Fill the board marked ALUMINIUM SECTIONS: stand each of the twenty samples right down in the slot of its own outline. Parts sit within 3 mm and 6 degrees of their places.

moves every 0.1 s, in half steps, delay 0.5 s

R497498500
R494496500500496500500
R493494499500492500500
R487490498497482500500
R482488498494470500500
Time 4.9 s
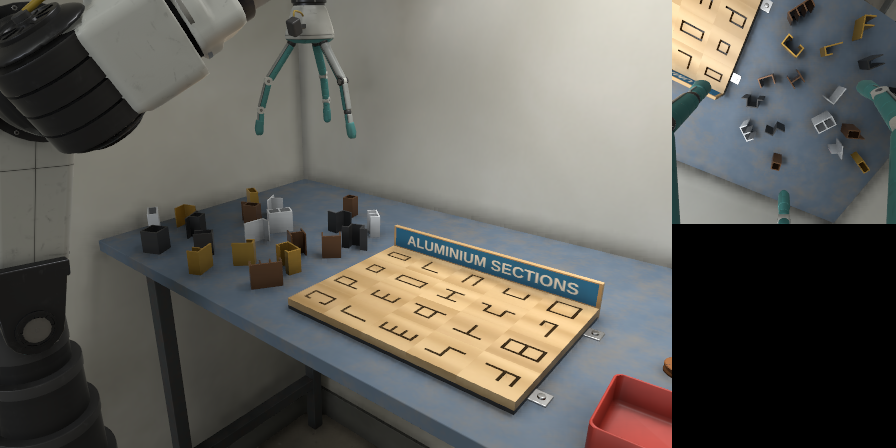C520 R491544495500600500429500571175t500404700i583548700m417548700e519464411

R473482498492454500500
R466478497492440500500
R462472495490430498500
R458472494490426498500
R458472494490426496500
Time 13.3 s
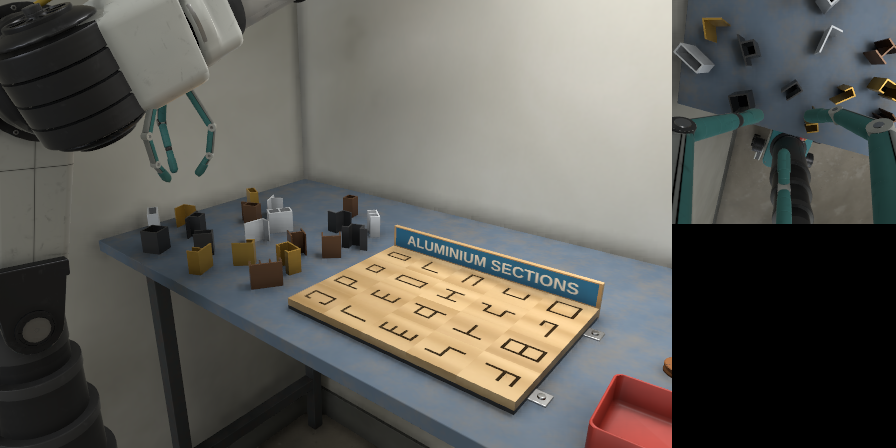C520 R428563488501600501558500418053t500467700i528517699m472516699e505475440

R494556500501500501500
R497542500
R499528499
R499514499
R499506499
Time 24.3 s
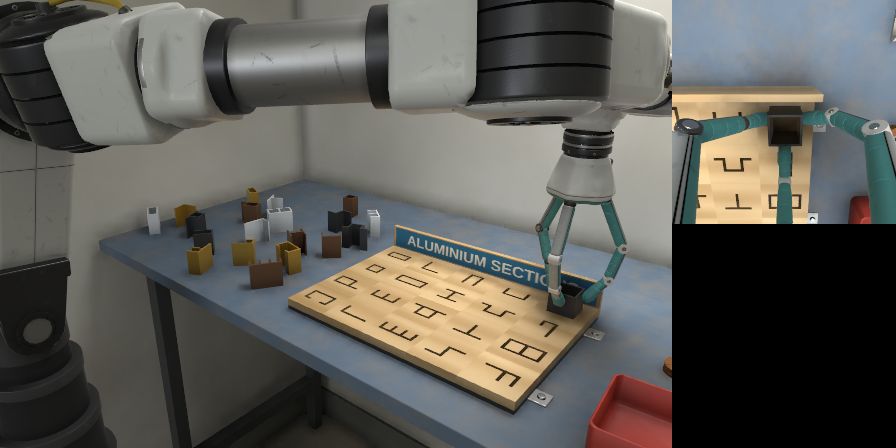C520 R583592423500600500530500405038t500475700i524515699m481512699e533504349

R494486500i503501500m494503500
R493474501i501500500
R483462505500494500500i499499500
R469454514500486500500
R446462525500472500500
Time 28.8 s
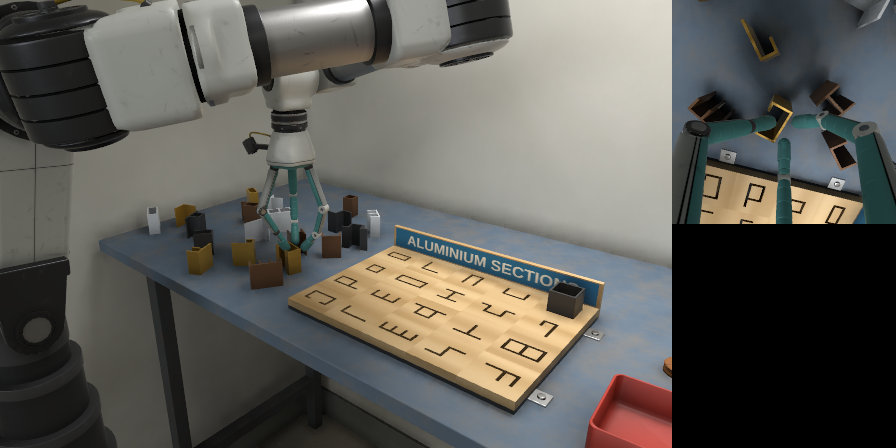C520 R482592472500600500583500556021t500483699i515508699m485509699e533498403

Rt500502500i499499500m502499500
Rt500505500i497498500m504497500
Rm504497500
Rt500504500i497498500m504497500
Rt500505500i497498500m504498500
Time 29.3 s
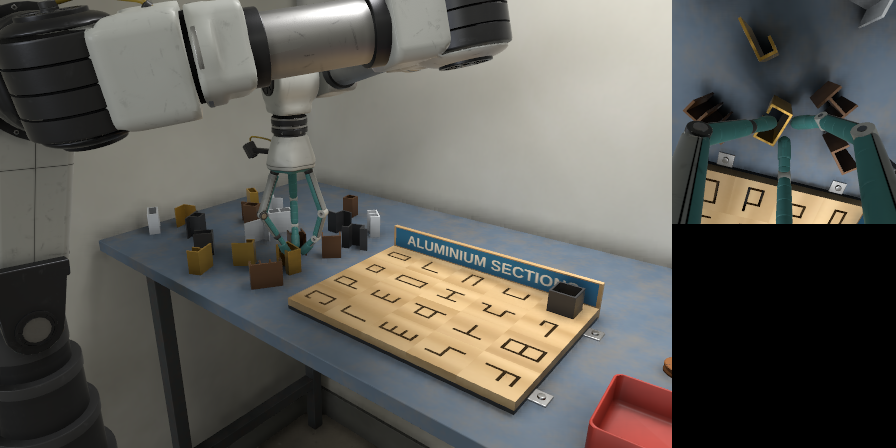C520 R482594472500600500583500556020t500483699i514508699m487508699e533498403

Ri497498500m504498500
Rt500499500i497498501m504497500
Rt500499500i496498501m499500500
Ri496498500
Ri498499499m501499499
Rt500505498i494496497m508495497
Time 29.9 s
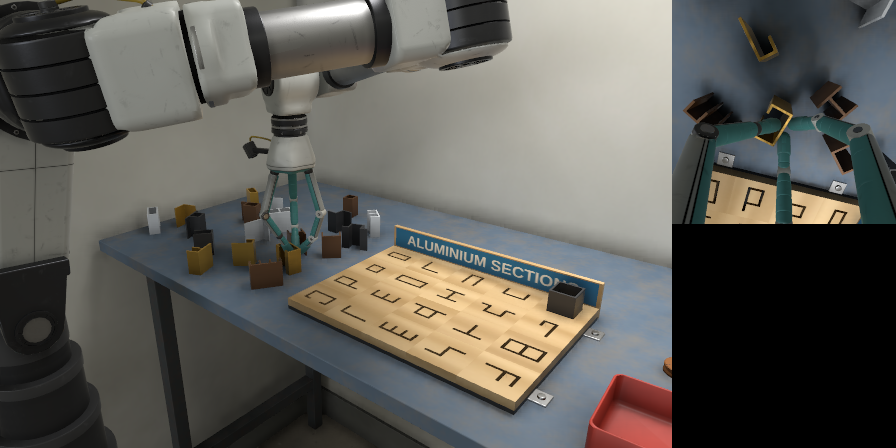C520 R482594472500600500583500556008t500490699i510505699m492505700e533498403

Rt500510496i490494495m513492495
Rt500509497
hold
hold
R497488500
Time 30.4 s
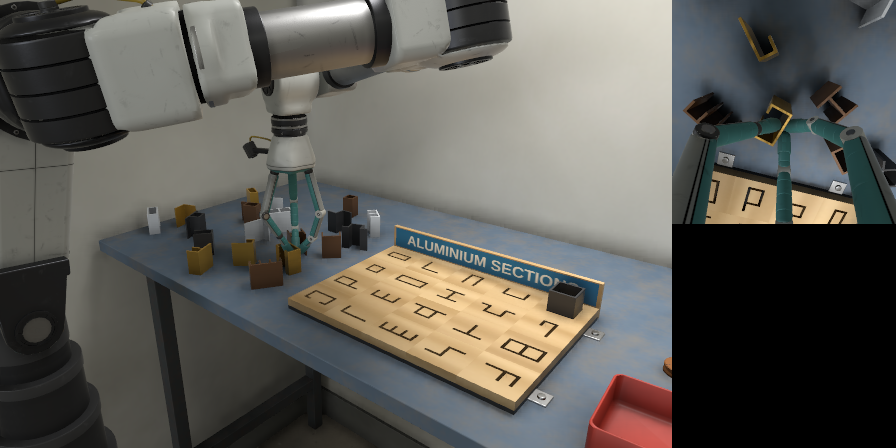C520 R482594472500600500583500556004t500489700i506504700m493504700e533498403

R497476497
R502452490500498500500
R506434480501496501500
R519428459501492501500
R529436432499488501500
R543456404497482500500e518490379
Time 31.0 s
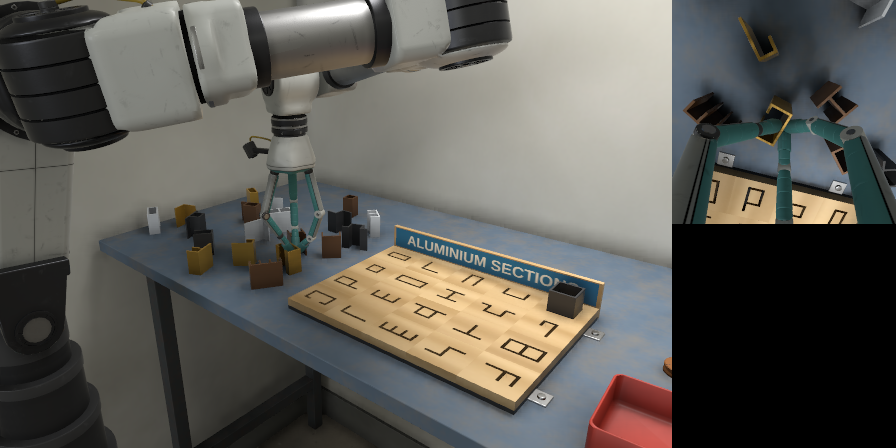C520 R482593472500600500583500556000t500491699i505503699m496503699e533498403

R552474385497478500500e514500357
R553488383497478500500e508510352
R548496394497480503500e500520366
R536508420496484501500e497520397
R523516444497490500500
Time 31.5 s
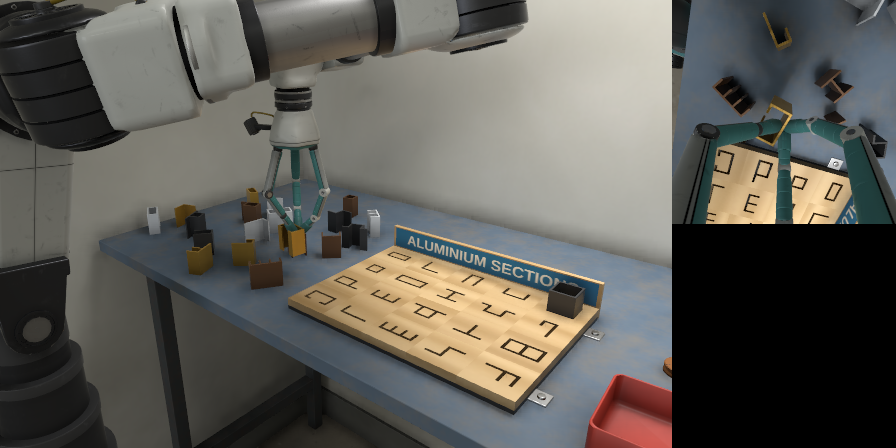C520 R485581466499600500581500559000t500491699i505503699m496503699e535493393

R512520469
R503518486499498499500
R499512496
hold
hold
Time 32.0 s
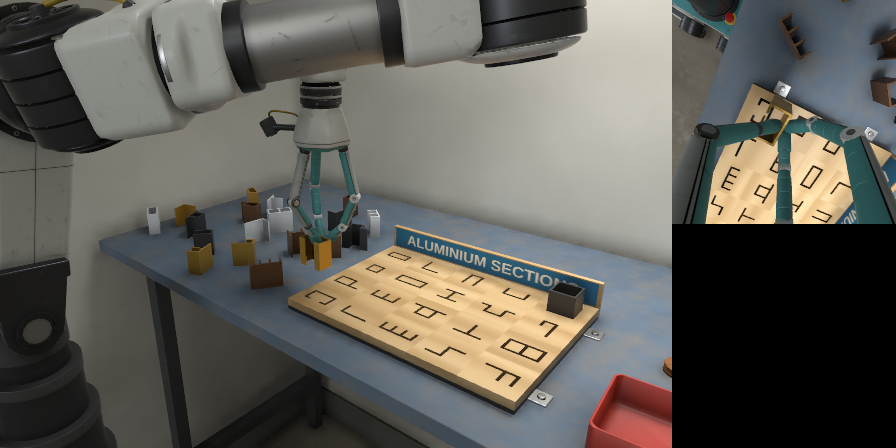C520 R496579443498600499571502571000t500491699i505503699m496503699e536495365

hold
R494508500499500501500
R492518497
R492524497497500500500
R493522499
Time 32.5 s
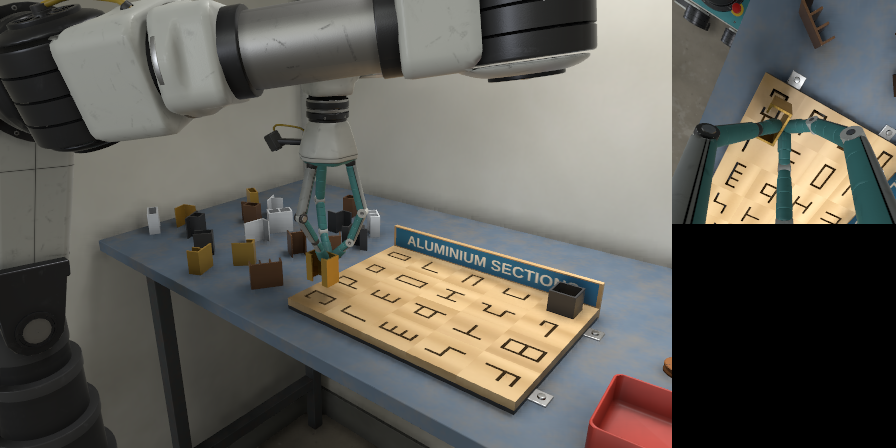C520 R498582439499600498569502572000t500491699i505503699m496503699e535497360

R494518500
R496516501
R497512500
R497510500
R497510500
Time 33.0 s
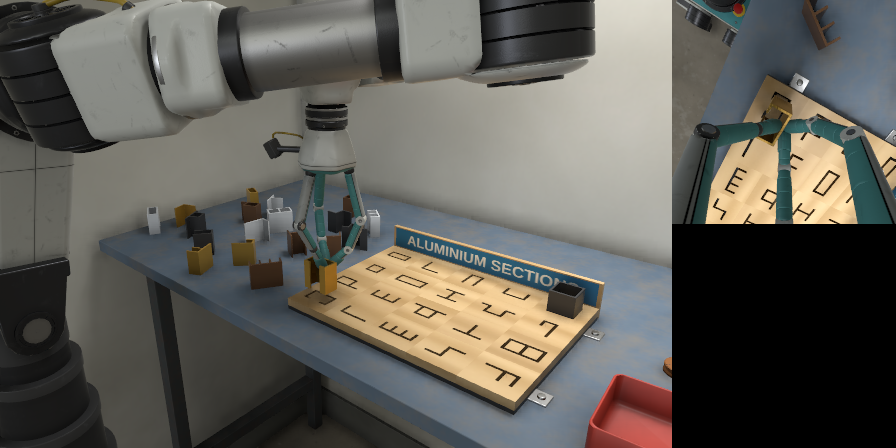C520 R497586438498600497569503572000t500491699i505503699m496503699e536498361

R497512500
R497512500
R497510500
R497506500
R497504500
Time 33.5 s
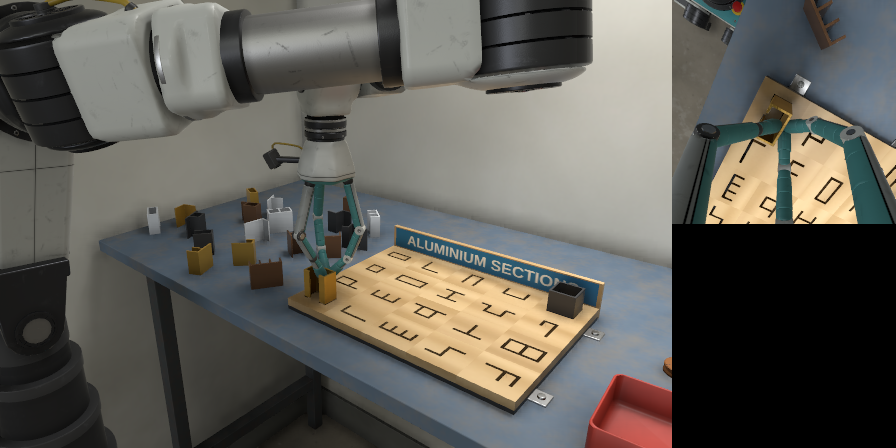C520 R497589438499600497569503572000t500491699i505503699m496503699e536500362

hold
hold
hold
R497500500t500506498i493496497m507495497
Rt500502499i498499499m503498499
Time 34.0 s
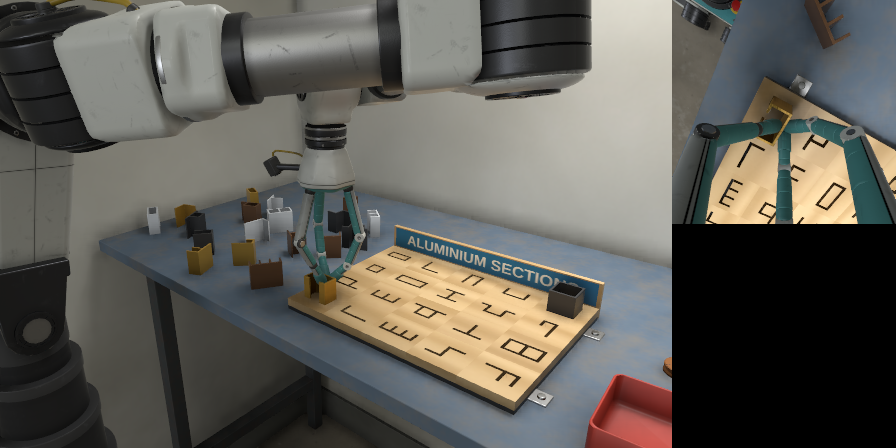C520 R497592438498600497569503572000t500491699i505503699m496503699e536501363

Rt500499500i501500500m499500500
Rt500499500i501501500m499501500
Rt500498500i501501500m498501500
Rt500498500i502501500m498501500
R497488500t500495500i506503500m494503500
R497478503t500495500i507504500m493504500
R497464514500502500500t500497500m494503500
R497458528500504500500
R498464552500510500500e502478540
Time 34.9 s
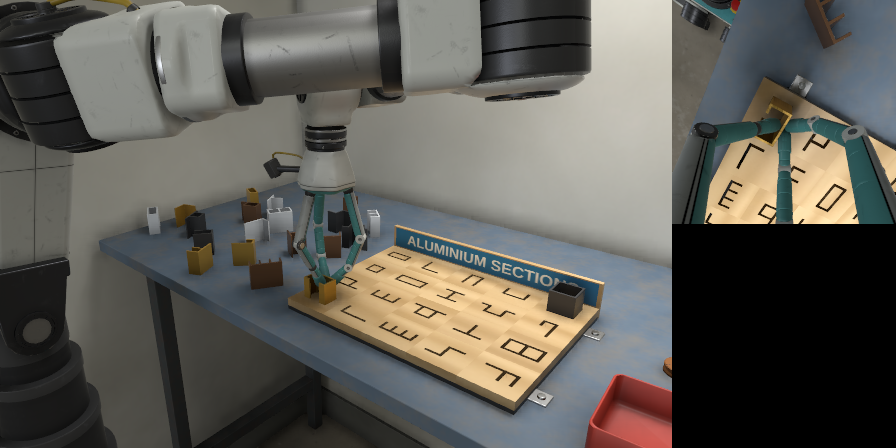C520 R497592438499600497569503572005t500489699i507504699m494504699e536501363

R499476574501514499500
R500488600501518499500
R500494620504520499500
R499498630504522499500
R500498629504522499500e486494609
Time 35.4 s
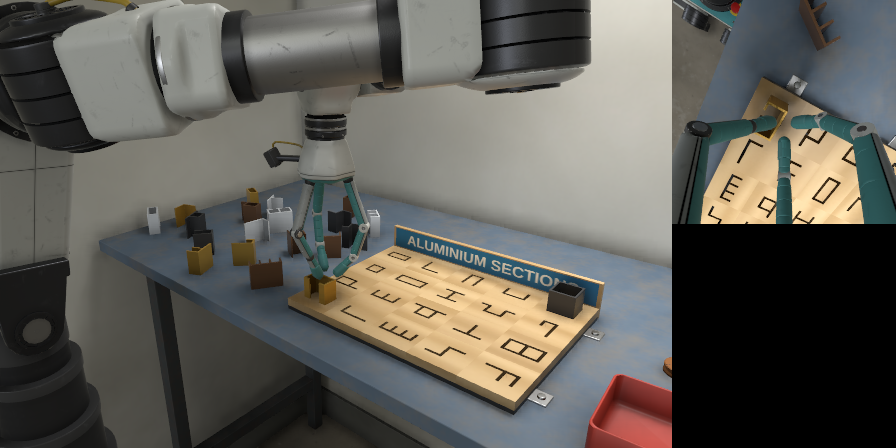C520 R497588440498600497570503572020t500483699i514508699m486508699e536499364

R500498612503518497500e485496593
R499496591503516497500
R498498564
R498498541503508500500
R498498521
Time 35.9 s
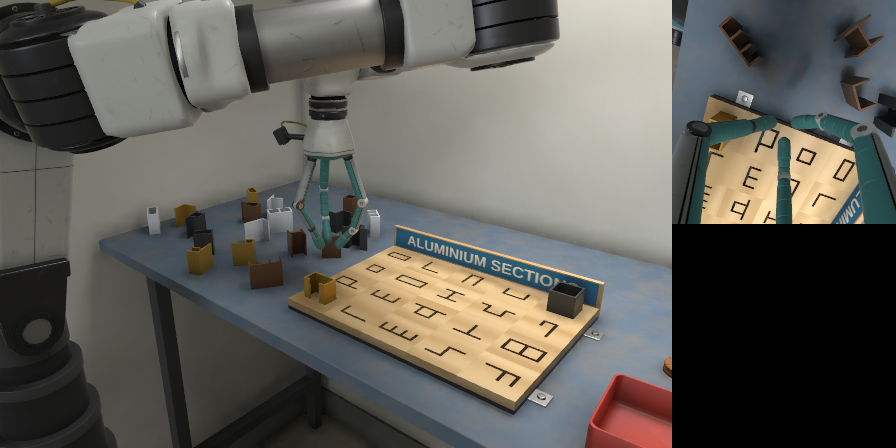C520 R498585461499600498578502562020t500483699i514508699m486508699e536497384

hold
R499498501501500499500
R497498500
hold
hold
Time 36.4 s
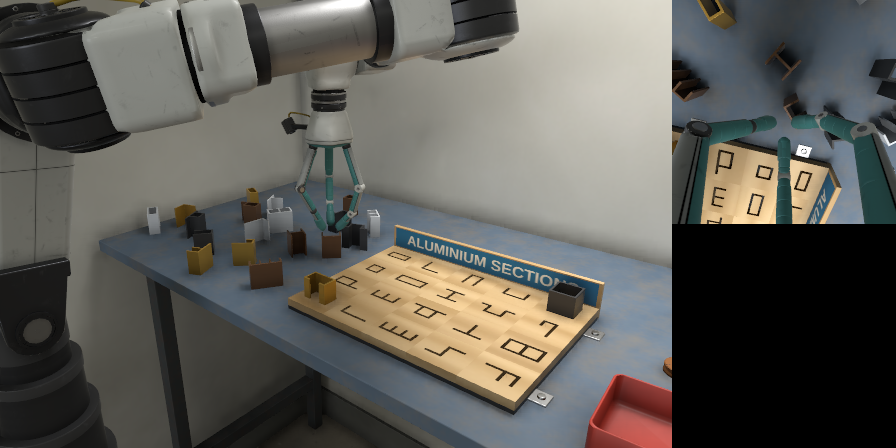C520 R498585480499600499585501553020t500483699i514508699m486508699e533496401

R497502500
R497506500
R496518499
R496526499
R496532499
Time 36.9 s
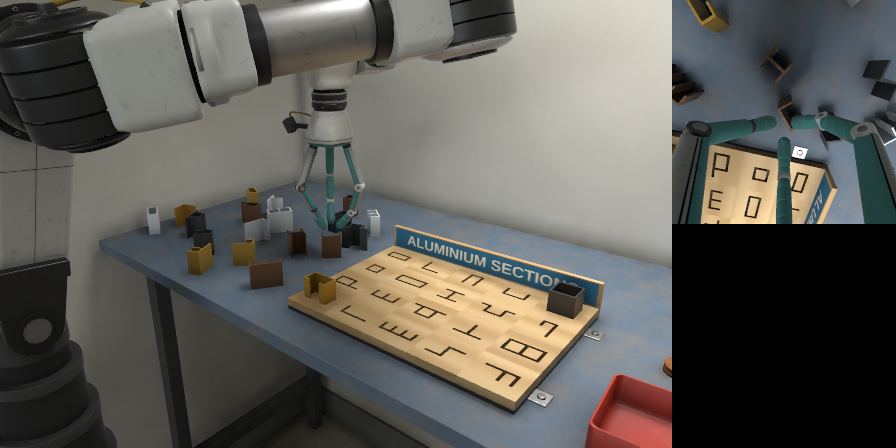C520 R498585482499600500585500552020t500483699i514508699m486508699e533496401

R497532500
R497526500
R497518500
hold
hold
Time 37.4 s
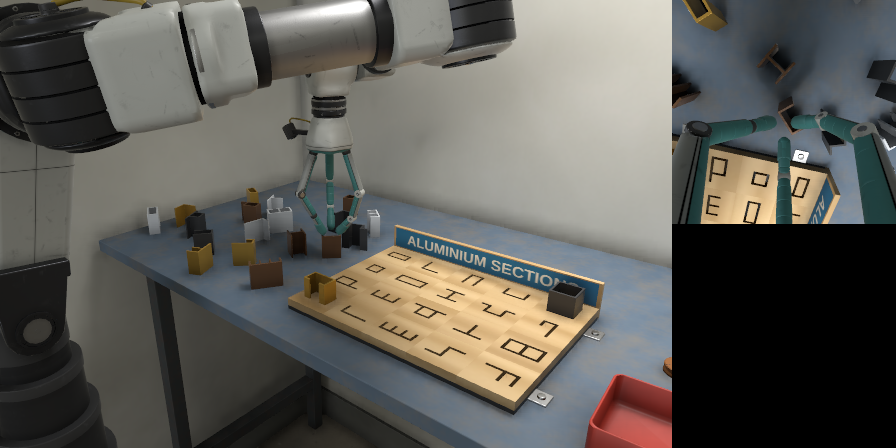C520 R498589481500600500585500552020t500483699i514508699m486508699e533498402

hold
Rt500502500i498499500m502499500
Rt500504500i496498500m504498500
Rt500504500
Rt500504500i496498500m504498500
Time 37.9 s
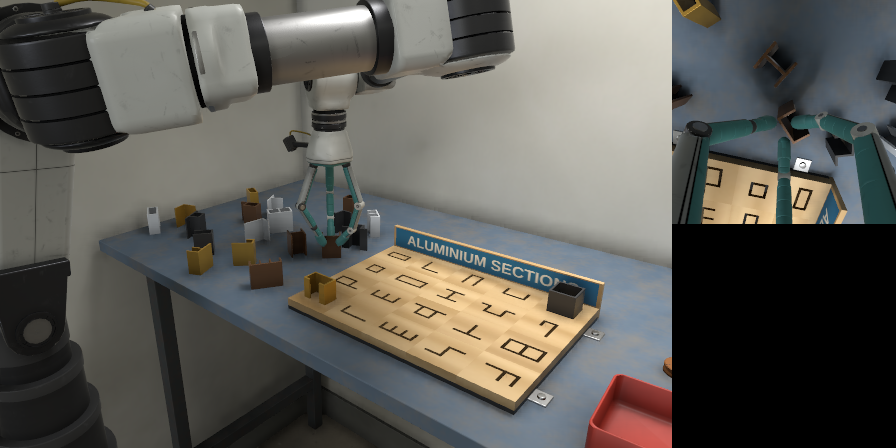C520 R498593482500600500585500552020t500483699i514508699m486508699e534500402

Rt500504500i496498500m504498500
Rt500504500i496498500m504498500
Rt500504500i496498500m504497500
Rt500505500i501500500m500499500
Rt500505500m499501500
Rt500502499i494496498m505498498
Rt500504497i487492495m510494496
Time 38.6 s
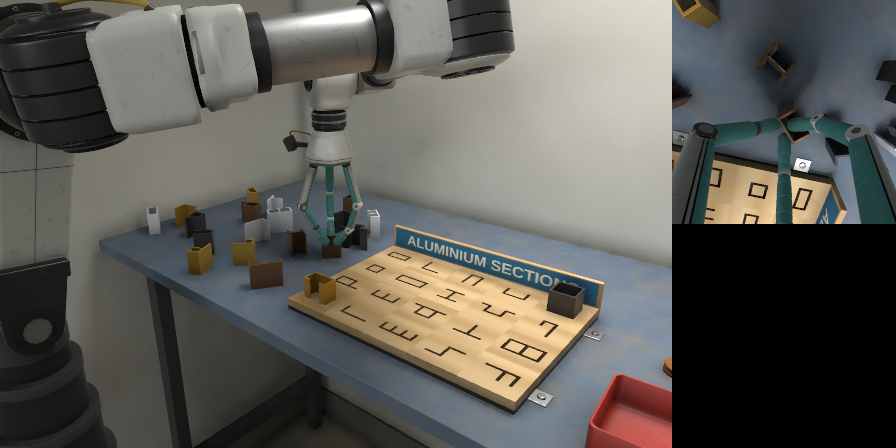C520 R498593482500600500585500552008t500490699i509505699m491505699e534500402

Rt500505497i485492494m512493495
Rt500507497i487494495m510496496
Rm510498497
Ri489494496
hold
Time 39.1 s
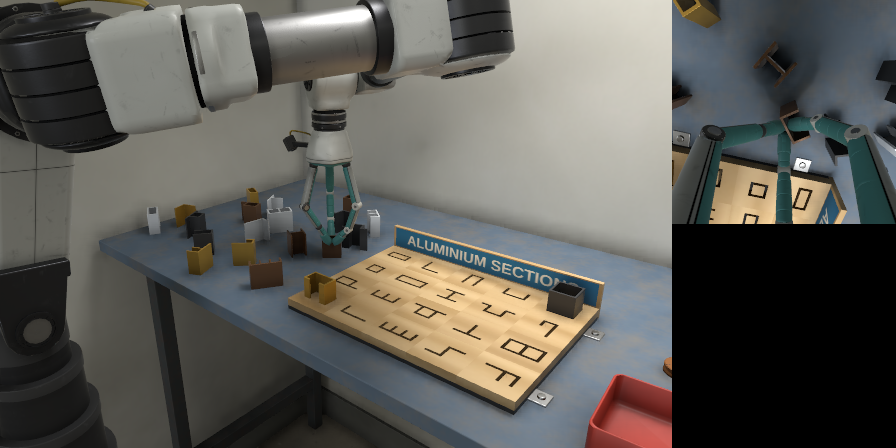C520 R498593482500600500585500552003t500495700i509506700m493504699e534500402

hold
R497488500
R499476499499502499500
R504454496
R514436489500506500500e503468472
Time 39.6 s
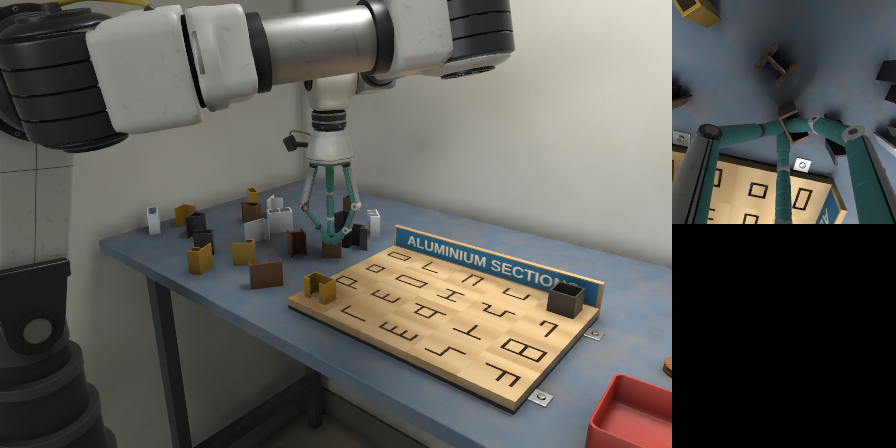C520 R498593482500600500585500552000t500494698i507505699m495502699e534500402

R533426476500510500500
R554428461500516500500
R578446443500522500500t500505498i488493495m511498496
R601466429500528500500
R615482418501534499500e512506384
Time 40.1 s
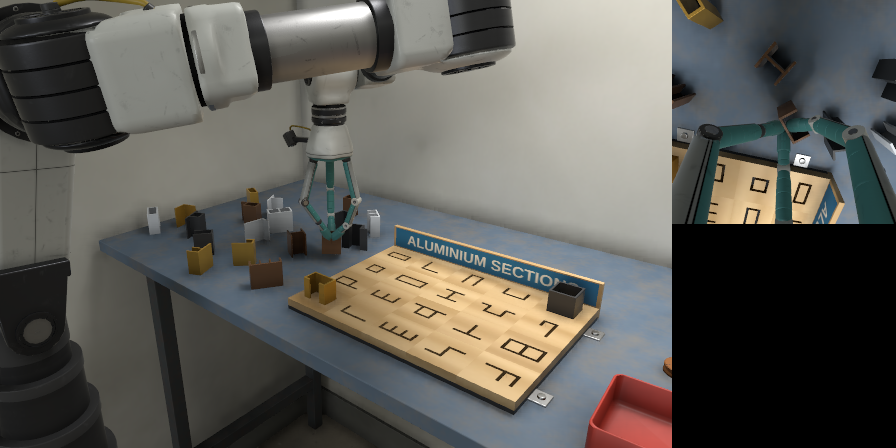C520 R499590481500600500586500552000t500495698i507505700m495503699e533499402

R624492412501536499500e507510384
R627496409501538499500e501512387
R630498409501538499500e497518397
R630496409501536499500e492516404
R627498409500536497500
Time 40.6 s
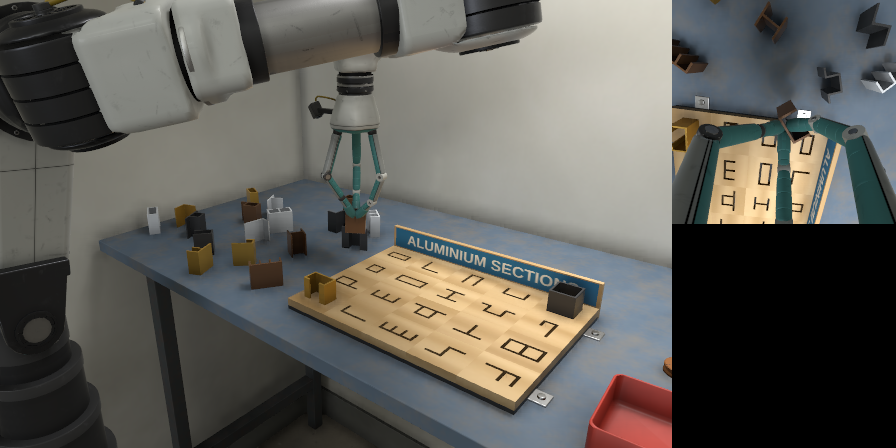C520 R512577472500600500591500541000t500495698i508504700m495503699e536494387

R623498411499536499500
R615500418499534499500t501505499i488492495m510499497
R600508430499528499500
R578518443500522497500t500506498i488493495m509495496
R551530461500516497500
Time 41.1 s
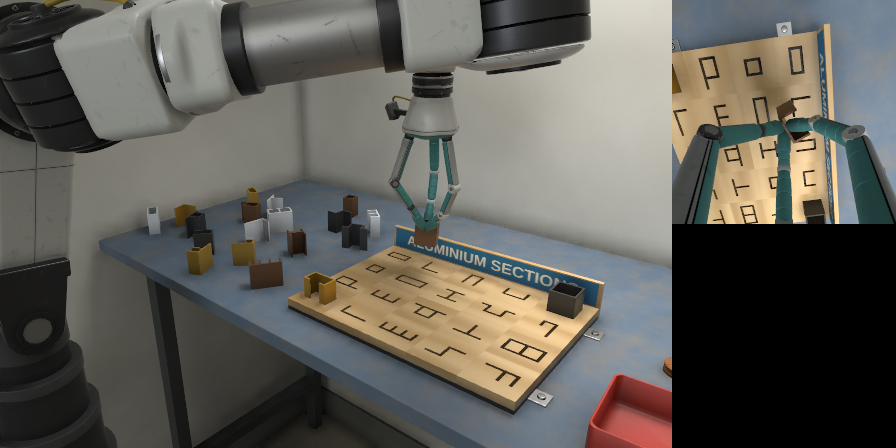C520 R540576453500600502599500514000t500495698i508504700m495503699e536496362

R531538478500510497500
R513534490
R504526496
hold
hold
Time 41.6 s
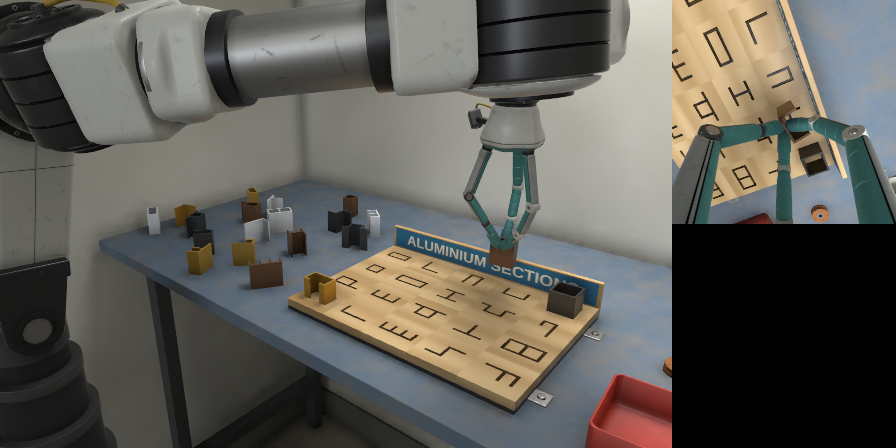C520 R564578435501600502600500490000t500495699i508504700m495503699e533500350

R496498501
hold
hold
hold
R492502500504506496500
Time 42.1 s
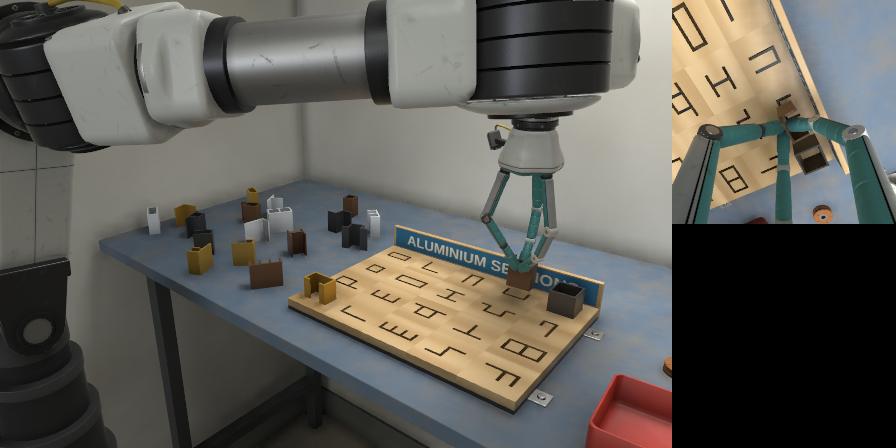C520 R569585432502600502599499486000t500494699i508504700m495502699e533502349

R487508501509510492500
R487510501509510492500e493504476
R490510501506506494500e496500487
R494508503
R496506501
R497506500
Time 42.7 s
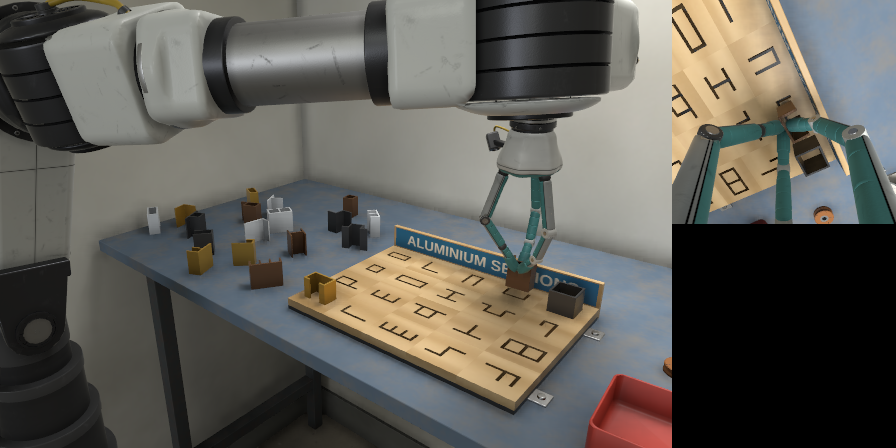C520 R568586432503600503599498484000t500494699i508504700m495502699e533503348

R497506500
R497508500
R497510500
R497510500
R497510500
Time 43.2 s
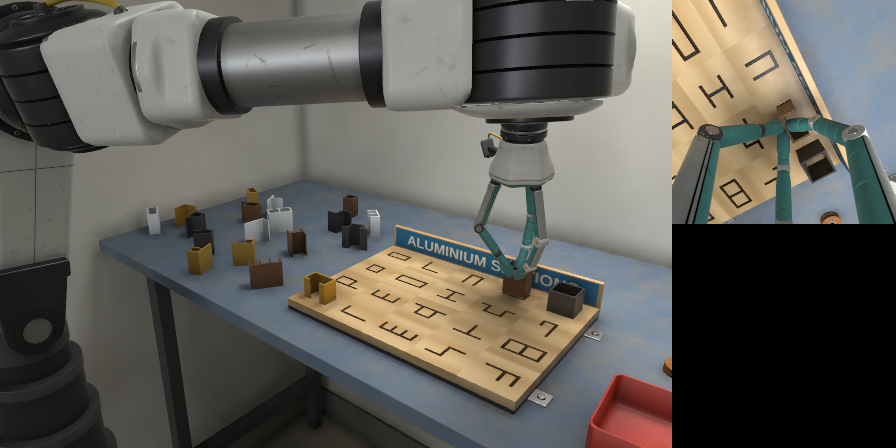C520 R567588433506600506598495480000t500494699i508504700m495502699e532503346

R497506500
R497504500
hold
hold
hold
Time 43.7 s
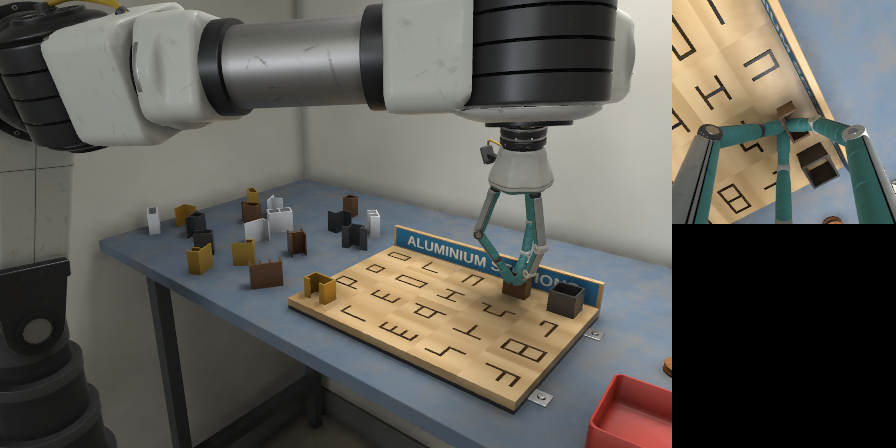C520 R567591433506600506598495480000t500494699i508504700m495502699e532503346

R497498500t500505498i491495496m507496497
R497500500t500502499i497498499m502499499
Rt500499500i501500500m499500500
Rt500499500i501501500m499501500
Rt500498500i501501500m499501500
R497496500t500498500i502501500m498501500
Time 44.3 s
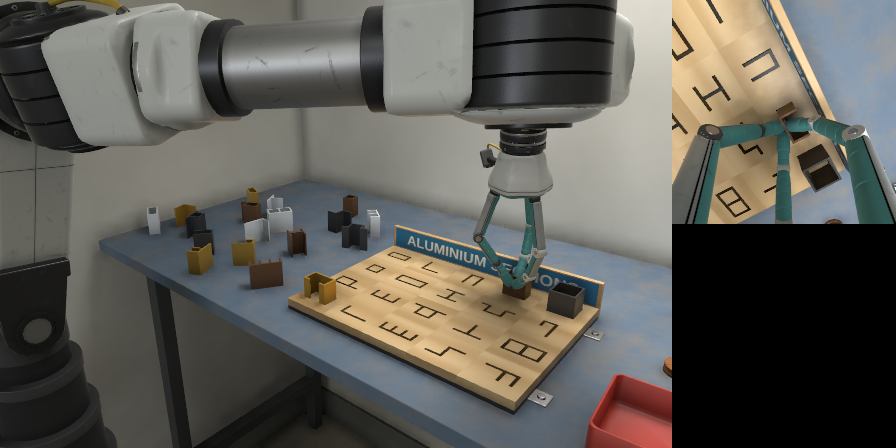C520 R567592433506600506598495480000t500494699i508504700m495502699e533504346

R497486500t500494500i504502500m495503500
R493474501t500492500i505503499m493505500
R483460508500502500500i503502500
R470454518500506500500t500497501
R449462533499510501500
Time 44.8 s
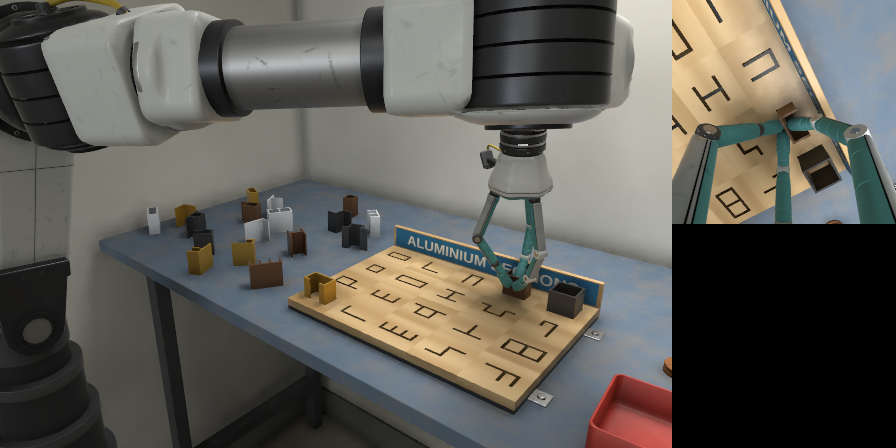C520 R567592433506600506598495480005t500492699i510505700m493503699e533504346

R426476547499512501500
R403488564497516503500e512484550
R385494577497520503500e515484567
R373496585497522503500e515480581
R368498585497524503500e513486588
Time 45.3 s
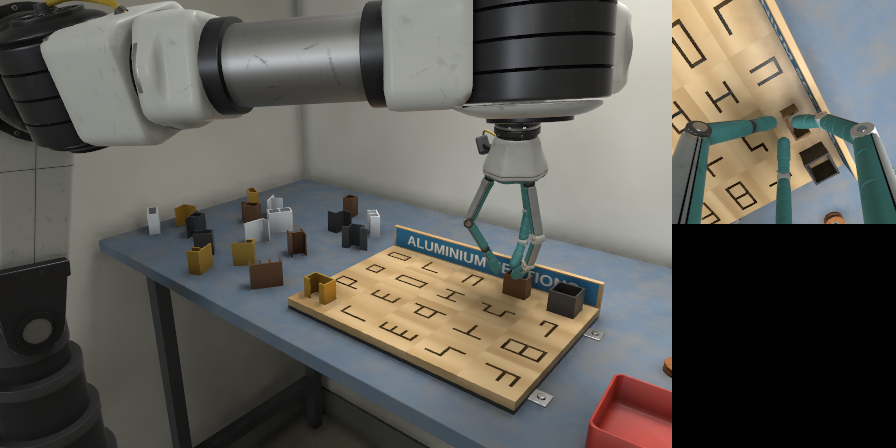C520 R565586435506600506598495478020t500484699i514508700m486508699e532503346

R366496586499524504500e509482595
R365498585499524504500
R366498586499524504500
R368500585499524504500
R369498586499524504500e489494617
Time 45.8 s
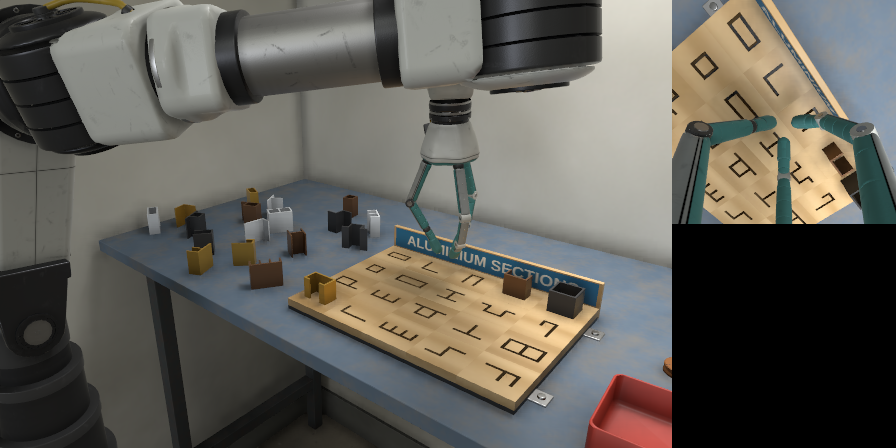C520 R543584450505600503594496466020t500483700i514508700m486508699e535499358

R369498584501524504500e480488617
R375496581501524504500
R385496574500522503500
R402496563500518503500
R423498550500514503500
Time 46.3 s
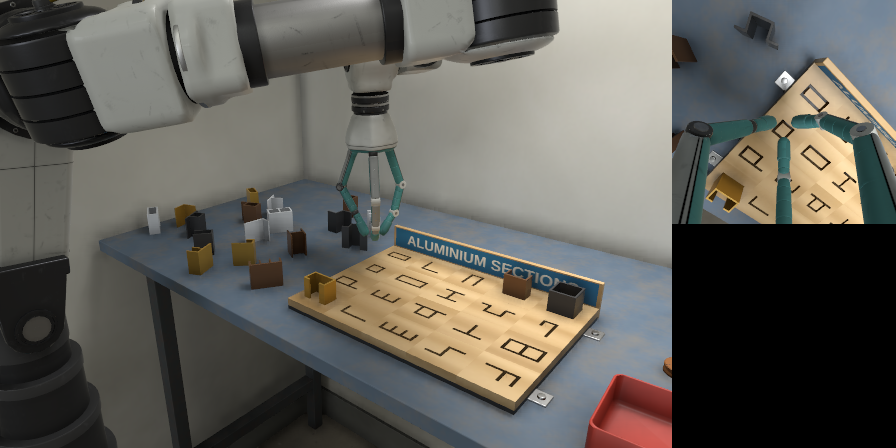C520 R514584469503600501586498449020t500483700i514508700m486508699e536495382

R449500533
R470502518
R484502507501502501500
hold
hold
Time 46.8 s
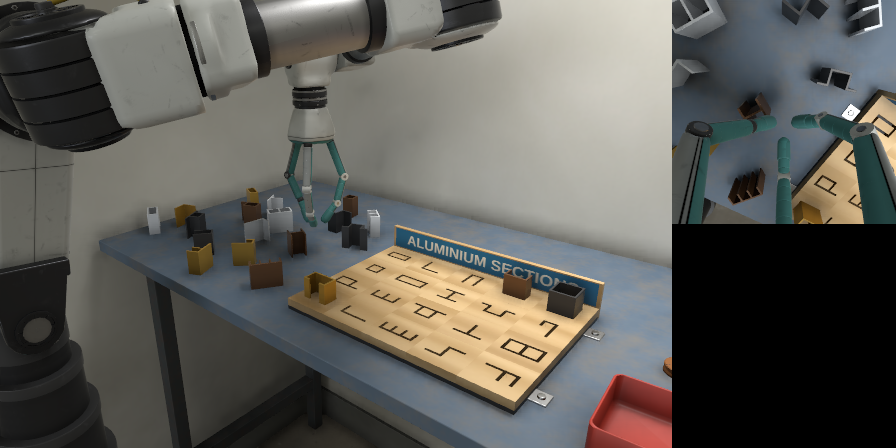C520 R489584485501600500577499436020t500483700i514508700m486508699e531493408

hold
R497502500
R497506500
R497518500
R497526500
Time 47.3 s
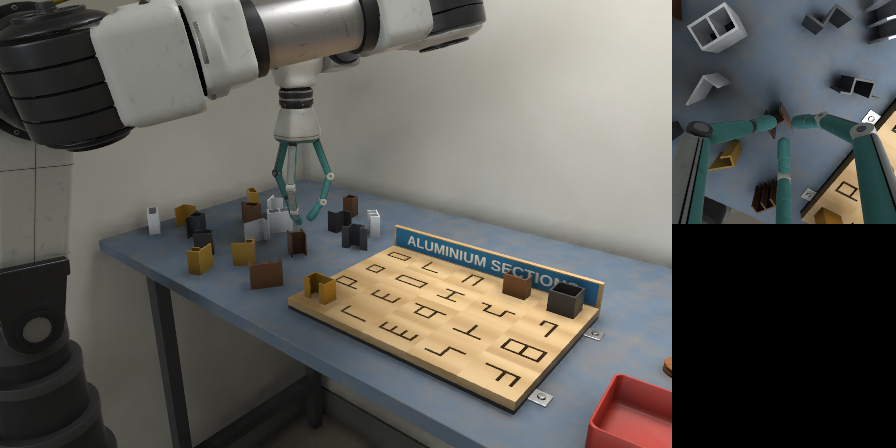C520 R484585489500600500575500434020t500483700i514508700m486508699e528494414

R496534499
R497534500
R497526500
R497516500
R497508500
hold
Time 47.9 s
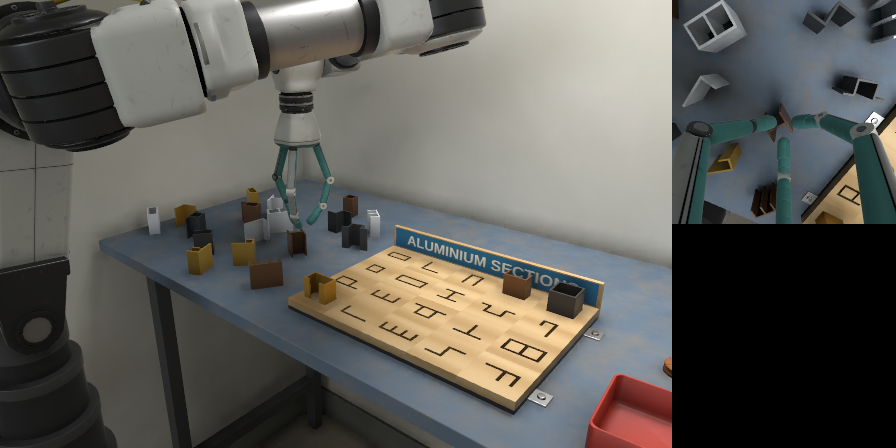C520 R484587489500600500575500434020t500483700i514508700m486508699e529495414

hold
hold
Rt500503500i497498500m501499501
Rt500506500i495497500m503498501
Ri495497500m504498501
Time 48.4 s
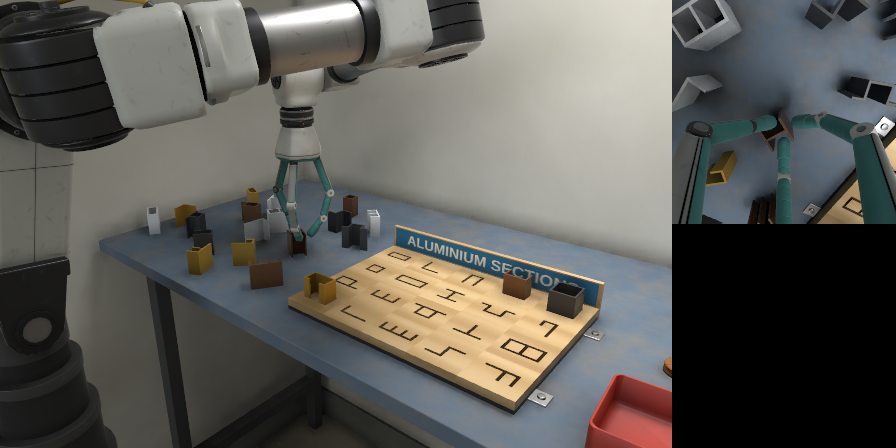C520 R484593489500600500575500434020t500483700i514508700m486508699e529498415

Rt500506500i495497500m505497500
Rt500506500i495497500m506497500
Rt500506500i495497500m506497500
Rt500500499i499499499m506497499
Rt500504498i494496497m505497497
Rt500509497i489494495m509495496
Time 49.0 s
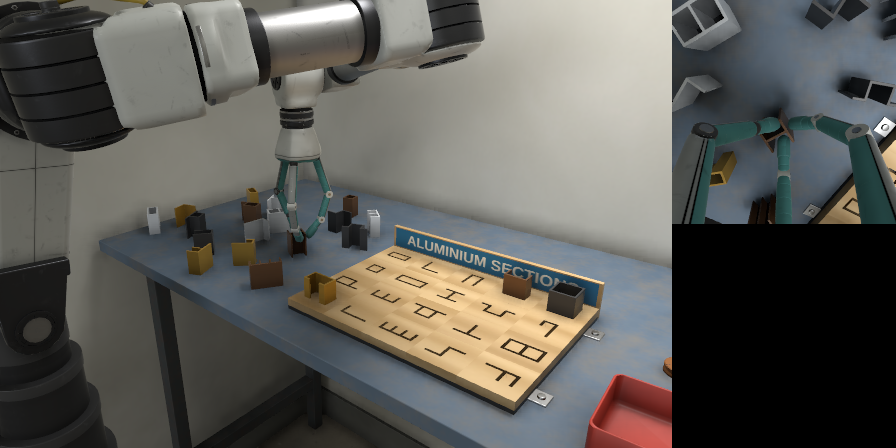C520 R484593489500600500575500434011t500489700i510506700m488506700e529499415

Rt500511496i486493494m511494495
hold
Rt500509497i487492495
Rt500508497i488492495
hold
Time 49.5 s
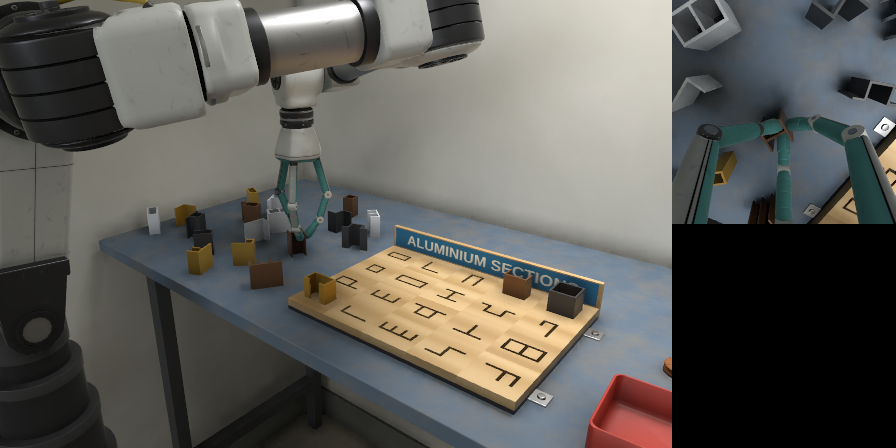C520 R484593489500600500575500434004t500492700i508504700m493503700e529498415

hold
R497488500
R499474499
R506450492500498500500
R516434485500496500500e509466466
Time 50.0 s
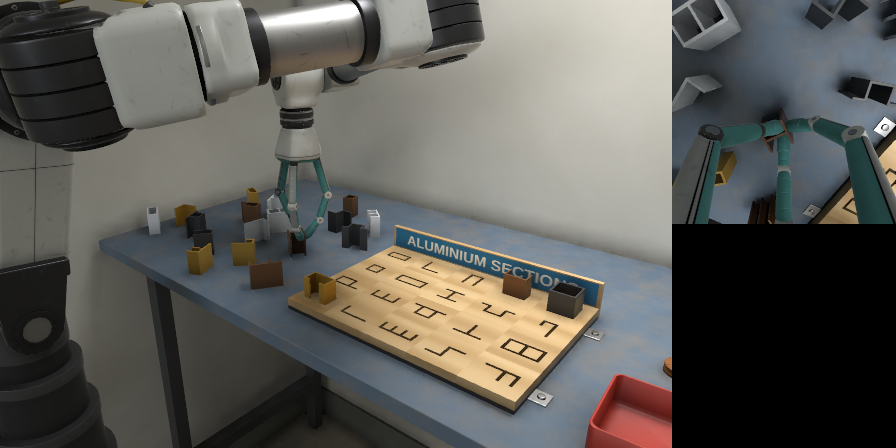C520 R484593489500600500575500434002t500494699i507505700m493504700e529499415

R536428468500490500500e515464446
R557436450497484500500e522472425
R581456429497476500500e531490397
R601476412497472500500e532504379
R614490399499468499500e530512362
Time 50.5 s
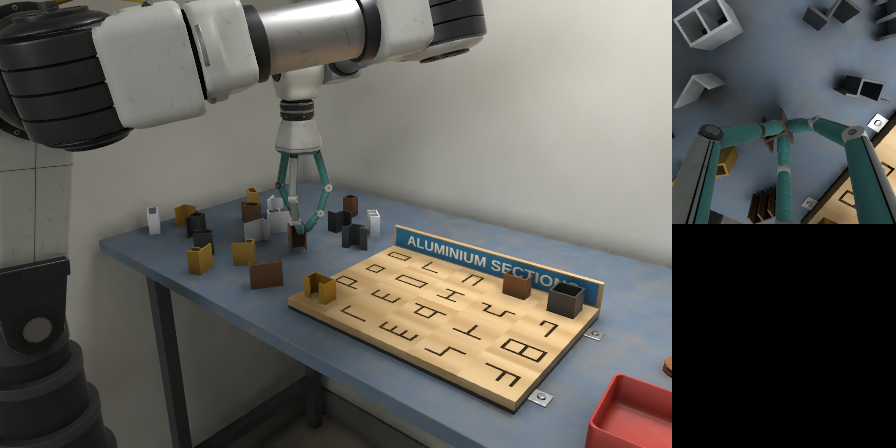C520 R485588488500600500575500434002t500494699i507505700m493504700e529497414

R620496394499468499500i488491495m512494495e521516362
R623498394499466499500e513520362
R621496395499466499500e504524367
R620496397499466499500e496520373
R616498398497466497500
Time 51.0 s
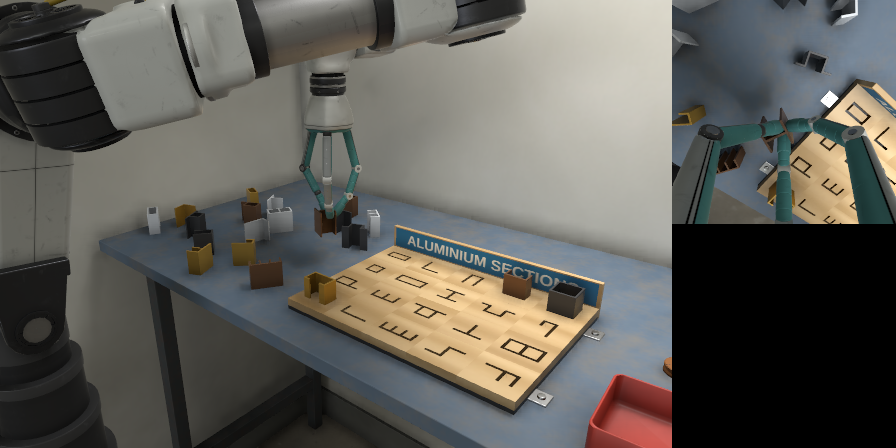C520 R501578475500600500584500446002t500494699i507505700m493504700e534492396

R604500409497470497500
R588504422499474499500
R566514444499482499500
R541522462499488499500
R520526480
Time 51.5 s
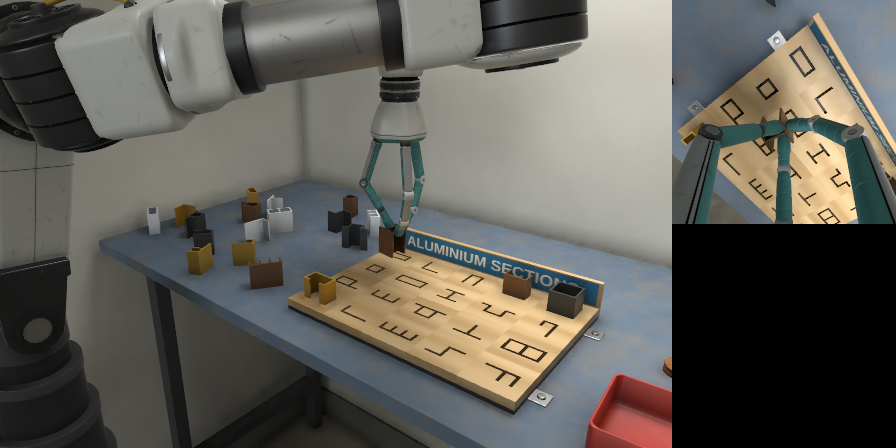C520 R528578451500600500595500469002t500494699i507504700m494504700e536496366

R507522493
hold
hold
hold
hold
